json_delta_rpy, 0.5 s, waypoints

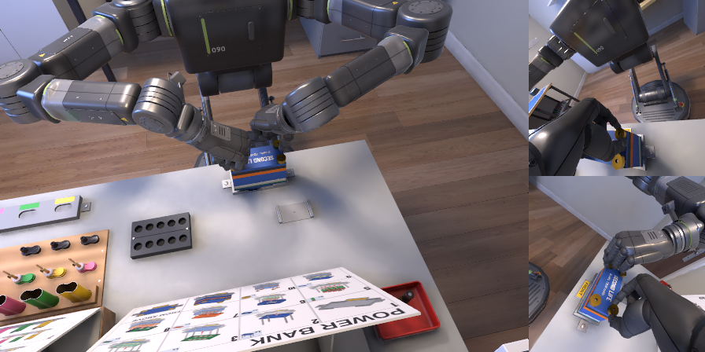R 455 -52 101, 0 0 -100, 9 100 0, 6, tips 13 32 124, 17 61 126, 7 45 63, -10 43 56, -22 42 51. L 415 51 101, 0 0 -100, 88 47 0, 7, tips 16 -31 124, 16 -61 125, 6 -45 62, -10 -43 56, -22 -42 51. Base. Camera 899 -52 669, -57 8 -82, 19 98 -3

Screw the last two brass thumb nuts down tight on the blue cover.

{"right": {"position": {"x": -0.2, "y": -0.4, "z": 0.0}, "rotation": {"roll": 0.0, "pitch": 0.0, "yaw": -1.5}, "grip": 0.00, "thumb": {"thumb_x": 10.1, "thumb_y": 20.0, "thumb_z": -7.0}, "index": {"index_x": 1.9, "index_y": -20.8, "index_z": -8.3}, "middle": {"middle_x": 0.0, "middle_y": 0.0, "middle_z": -0.1}, "ring": {"ring_x": -0.3, "ring_y": -0.5, "ring_z": 0.4}, "little": {"little_x": 0.4, "little_y": 0.0, "little_z": 0.0}}, "left": {"position": {"x": 0.1, "y": -0.1, "z": 0.2}, "rotation": {"roll": 0.0, "pitch": 0.0, "yaw": -0.1}, "grip": 0.00, "thumb": {"thumb_x": -1.2, "thumb_y": -13.8, "thumb_z": -3.8}, "index": {"index_x": 2.1, "index_y": 15.7, "index_z": -5.8}, "middle": {"middle_x": 0.0, "middle_y": -0.1, "middle_z": 0.0}, "ring": {"ring_x": -0.2, "ring_y": -0.3, "ring_z": -0.2}, "little": {"little_x": 0.4, "little_y": 0.0, "little_z": 0.0}}}
